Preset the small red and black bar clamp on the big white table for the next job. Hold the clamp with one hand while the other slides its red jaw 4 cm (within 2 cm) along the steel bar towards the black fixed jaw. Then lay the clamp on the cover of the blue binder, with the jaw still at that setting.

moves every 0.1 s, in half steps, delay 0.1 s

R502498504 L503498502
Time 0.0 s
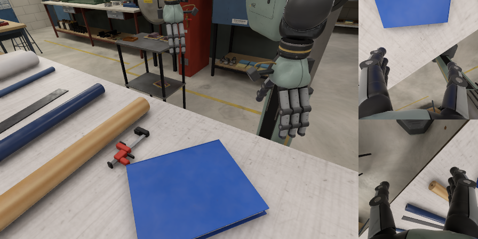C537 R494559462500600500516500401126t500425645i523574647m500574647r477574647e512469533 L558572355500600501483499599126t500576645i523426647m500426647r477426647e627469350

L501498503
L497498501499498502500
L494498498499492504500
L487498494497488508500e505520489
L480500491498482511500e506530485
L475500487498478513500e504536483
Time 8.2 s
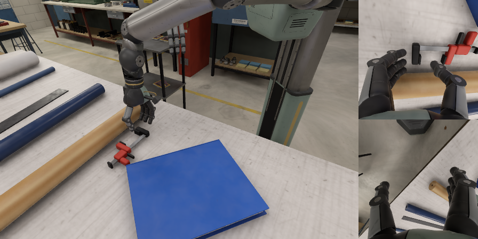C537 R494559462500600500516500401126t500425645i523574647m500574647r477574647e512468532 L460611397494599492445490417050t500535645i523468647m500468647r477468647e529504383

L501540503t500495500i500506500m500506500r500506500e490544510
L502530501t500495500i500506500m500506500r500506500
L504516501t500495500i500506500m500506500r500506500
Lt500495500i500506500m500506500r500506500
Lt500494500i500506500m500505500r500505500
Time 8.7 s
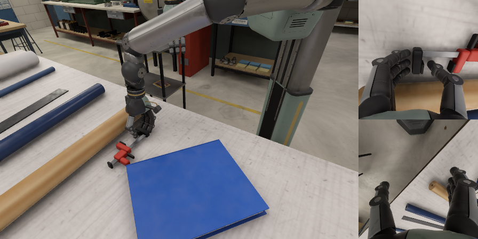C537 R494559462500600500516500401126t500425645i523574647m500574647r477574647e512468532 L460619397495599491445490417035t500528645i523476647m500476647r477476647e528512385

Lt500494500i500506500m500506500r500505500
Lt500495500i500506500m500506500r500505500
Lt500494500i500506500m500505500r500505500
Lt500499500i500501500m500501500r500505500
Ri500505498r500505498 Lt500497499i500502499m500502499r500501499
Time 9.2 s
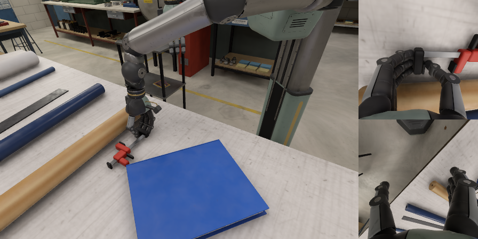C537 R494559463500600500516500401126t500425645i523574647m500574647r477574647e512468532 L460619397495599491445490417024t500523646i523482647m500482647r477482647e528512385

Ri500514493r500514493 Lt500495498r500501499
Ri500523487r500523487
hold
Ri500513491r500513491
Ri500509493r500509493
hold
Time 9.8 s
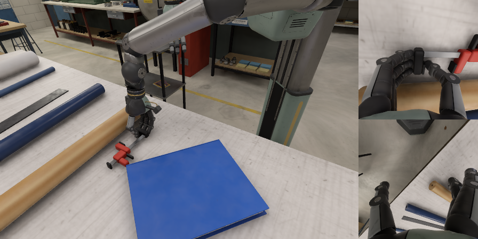C537 R494559462500600500516500401126t500425645i523597634m500574647r477597634e512468532 L460619397495599491445490417023t500523645i523482647m500482647r477482647e528512385

hold
R498500496497494501500t500502500m500499500 L503496502t500491497i500505499m500505499r500504499
R492504490496486499500t500505500m500495500 L503490502t500479491i500511496m500511496r500511496
R487506484494480498500t500508500m500492500 L504470501t500469484i500517493m500517493r500517493
R485506480493474500500t500510500m500490500 L510448500t500468484i500518493m500517493
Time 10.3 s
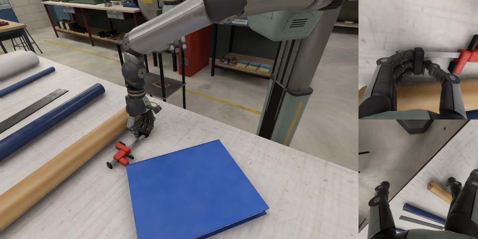C537 R493560461500600499521499402126t500427645i523603629m500572647r477603629e512469532 L460619397495599491445490417022t500522645i523483647m500483647r477482646e528512385

R485506480492474502500t500510500m500490500 L518434498499506502500r500516494
R486506478492474502500t500509500m500490500 L527430497499512502500t500469484
R486506478492472502500t500507499m500489499 L526448498499522502500
R485506480492472502500t500506499m500496499 L517470500497532501500
R484508481492474502500t500506500m500496500 L514480500496536502500
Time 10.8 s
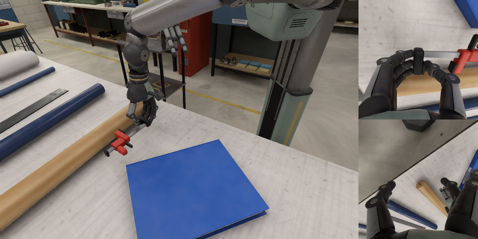C537 R488562454501600492545492411098t500440646i523603629m500555647r477603629e511471530 L464604396493599492437489423020t500521644i523483646m500483646r477483646e533502377

R482508480492474502500t500502500m500498500 L514482500496538502500
R485508480491474503500t500505501i500498501m500483500r500498501 L517482500496538502500
R486506478491474503500t500498500i500499500m500499500r500499500 L518482498496536502500
R485508480491474503500t500501500i500501499m500502500r500501499 L518482498496536502500e512480489
R486508481491474503500t500503500i500502499m500501500r500502499 L520484499496536502500e512482489
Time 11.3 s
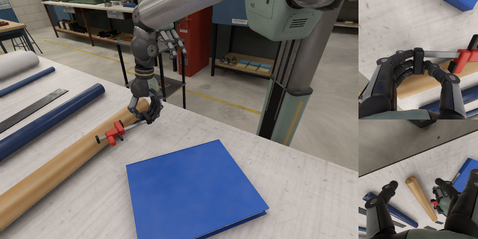C537 R483564448503599485566487426082t500445646i523601630m500544647r477601630e510473527 L468600395488599492415486449020t500521644i523483646m500483646r477483646e538497371

R485508480492474504500t500504499m500503500 L519484501496536502500e514486487
R485508480492474504500m500502500 L520486499497536501500e514488487
R485508480491474506500 L518488498497536501500e517494483
R485508480489474505500 L521488498496536502500e518504478
R486510481489474505500 L520488499496536502500
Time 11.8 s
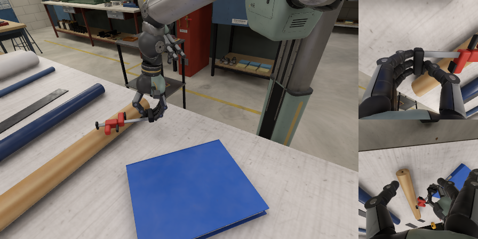C537 R478567442504598478583485446084t500448645i523602630m500550647r477602630e509476524 L472597394485599494403484482020t500521644i523483646m500483646r477483646e543492366

R486510481491476506500 L521488498496536502500
R486510481491476506500 L523490499496536502500
R485508480491474506500 L523492499494536501500e516504484
R485510480490474508500 L523492499494536501500e515514481
R488510479490474508500 L521492498496536502500
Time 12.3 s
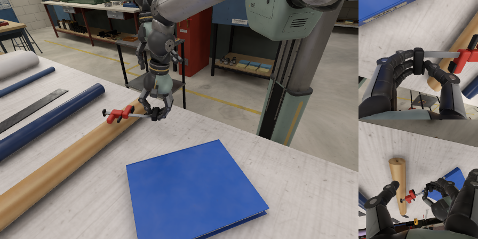C537 R474570435505596471594485469084t500448645i523602630m500550647r477602630e508479521 L478595393482598496403483516020t500521644i523483646m500483646r477483646e548492361

R486510481490476508500 L521492498496536502500
R486512481490476508500 L523494499494536501500
R486512481490476508500 L523494499494536501500
R488512482490476508500 L523496499494536501500
R488514482490476510500 L523496499496536499500e516514484
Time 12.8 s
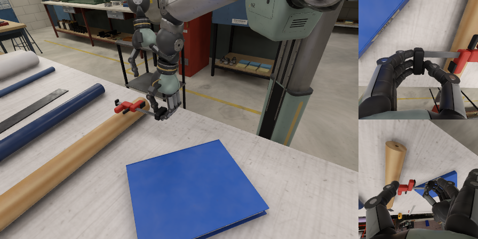C537 R469574428507593464599490493084t500448645i523602630m500550647r477602630e508483517 L483594392481598498414484549020t500521644i523483646m500483646r477483646e554492356

R489516480490476510500 L521496498496536499500
R491516482489476509500 L524498497494536501500
R493516483489476509500 L523498499494536501500
R495518487490478510500 L520498499494532501500
R498518489492482509500 L517496500494528501500
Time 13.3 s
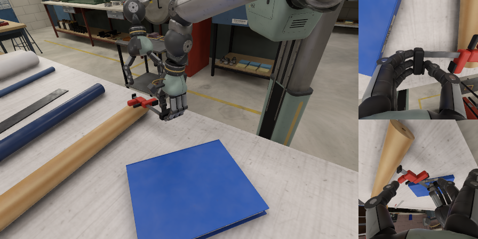C537 R466578422508590458599499517084t500448645i523602630m500550647r477602630e507489514 L489594390481598500436488576020t500521644i523483646m500483646r477483646e559493352

R500514493493486507500 L514496500497524501500
R502512497494488505500 L512498501498518499500
Le499510497
hold
L503496502
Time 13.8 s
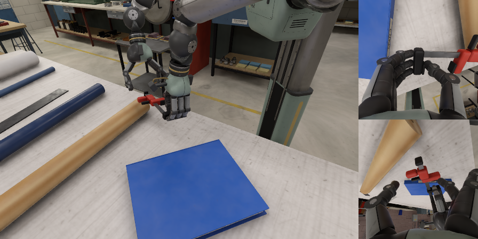C537 R465582420509588454595506529084t500448645i523602630m500550647r477602630e506492513 L491594390482598500452491587020t500521644i523483646m500483646r477483646e561493351

R503498502
hold
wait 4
R504496505 L501496503501502503500
hold
R504496505 L503496502500500500500
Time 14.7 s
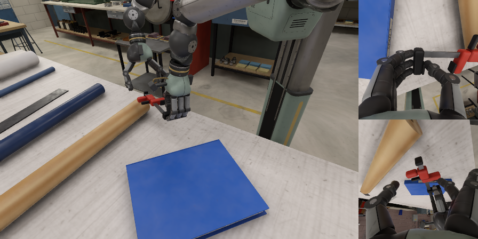C537 R465582420509588454595506529084t500448645i523602630m500550647r477602630e506492513 L491594390481598500452490587020t500521644i523483646m500483646r477483646e561494350

hold
hold
R501510496t500501500m500499500
R502524487499500502500t500504500m500495500
R505534482
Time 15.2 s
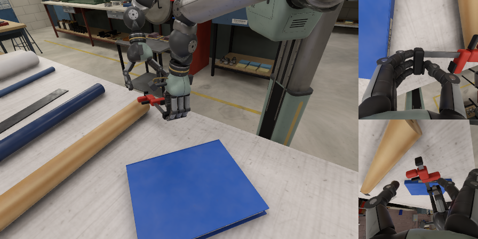C537 R465583420509588454596506529084t500448645i523602630m500550647r477602630e506492513 L492594390482598500452491587020t500521644i523483646m500483646r477483646e561494350

R505536482498500503500t500504500m500495500
R505530486t500503500m500495500
R504522491m500495500
R504510498t500503500m500495500 L502496504
R503502502t500503500m500495500
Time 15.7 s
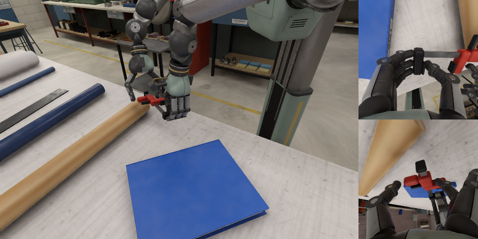C537 R466591414507588453595508529073t500453645i523602630m500543647r477602630e506499508 L492594390482598500452491587020t500521644i523483646m500483646r477483646e561494350

Rt500503500m500495500
Rt500505500m500495500
Rt500505500m500495500
Rt500505500m500501500
Rt500500501m500499500
Rt500512499i500499500m500480496r500499500
Rt500524495i500497503m500461487r500497503
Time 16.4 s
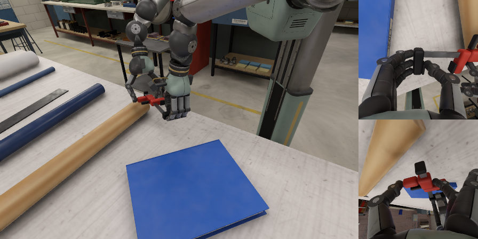C537 R466592414507588453595508529062t500458645i523602630m500538647r477602630e506500508 L491594390482598500452491587020t500521644i523483646m500483646r477483646e561494350

Rt500534490i500494505m500450478r500494505
Ri500494505m500452479r500494505
Rt500535490i500493505m500450478r500493505
Ri500494504r500494504
Rt500534490i500496503r500496503
R503498499i500495503r500495503
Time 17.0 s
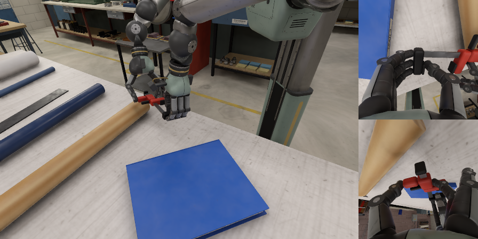C537 R466592414507588453595508530057t500461645i523591638m500535646r477591638e506500508 L491594390482598500452491587020t500521644i523483646m500483646r477483646e561494350

R510498490500502500500
R517498475
R525496464i500497502m500450478r500497502
R532496454 Lt500472486i500520492m500519493
R536496447 Lt500473485i500520492m500520493
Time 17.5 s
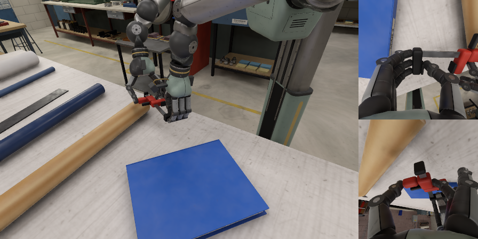C537 R467592411507588454595508529057t500461645i523586642m500535646r477586642e507500505 L492595388483598499451492587020t500518644i523480647m500480647r477481646e561494350

R539498447
R535500453i500501499r500501499
R531500463
R523500474
Ri500498501r500498501
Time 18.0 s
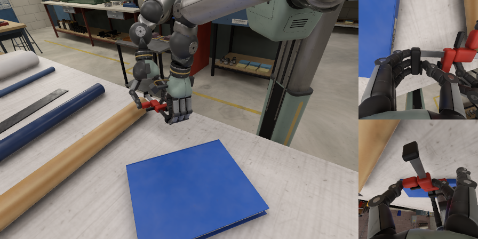C537 R472592402507589454595508530057t500460645i523584642m500535646r477584642e511502498 L493595388483599499451493587020t500516643i523478648m500479647r477479647e561494350

hold
hold
hold
R511500495t500518497m500473493
R507500505t500499500i500501500m500499500r500501500
R503502509m500500501
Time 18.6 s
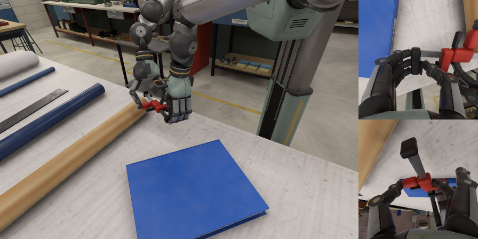C537 R472591403507589454595508531058t500460645i523583643m500536646r477583643e511502498 L492595388483599499451492587020t500516643i523478648m500479647r477479647e561494350

R501502513
R499502512t500501500m500499500
Rt500499500i500499500m500499500r500499500 Lt500472485i500519493m500519493
Rt500495500i500501499m500503500r500501499
R503494502t500491500i500506496m500509500r500506496
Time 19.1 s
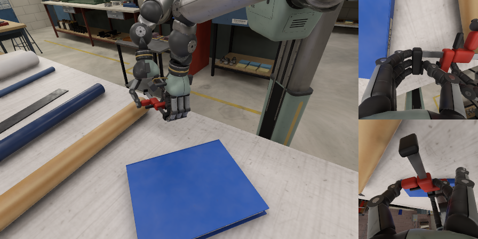C537 R471592404507588453595508529063t500458645i523583643m500538647r477583643e509502500 L491594390482598500452491587020t500518643i523480647m500481647r477481647e561494351

R505474506i500510493m500511499r500510493
R507450515t500496500i500511493m500511499r500511493
R499430533t500499500i500511492m500509499r500511492
R490424554i500510492m500502500r500510492 L504496501
R476434571m500497501 L511498481502494501500
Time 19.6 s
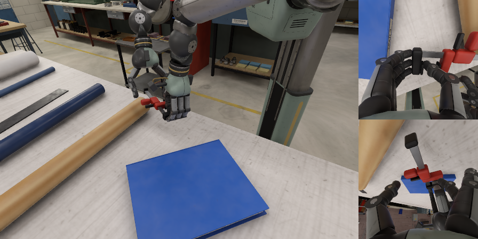C537 R471581409507588453595508529082t500451645i523597634m500551646r477597634e508495505 L491594390482598500452491587020t500518643i523480647m500481647r477481647e561494350

R465450578i500504496r500504496 L518498459503486499500
R466468567i500502498r500502498 L529500437504480498500
R475480546 L535500422506476499500e554532467
R487490525 L537502414507474497500
L539504415507474497500
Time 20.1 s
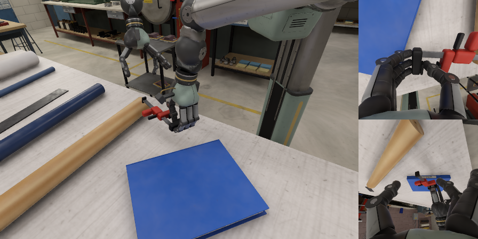C537 R463571425507588453596508529079t500451645i523602629m500547647r477602629e506486519 L498595374483599501438489578020t500518643i523480647m500481647r477481647e571498344

L538506417505474496500
L537506418505474496500
L536508420503476495500
L536512420503476495500
L536516420503474495500
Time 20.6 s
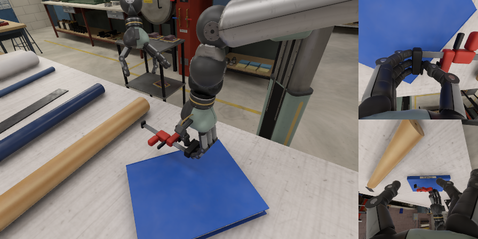C537 R463571425507588453595508529079t500451645i523602629m500547647r477602629e506486520 L507598351487599502421488560020t500518643i523480647m500481647r477481647e586504338

L535520422503474495500
L530524431502480497500i500518494r500518494
L525530442501486498500
L518532464500492500500
L510530482
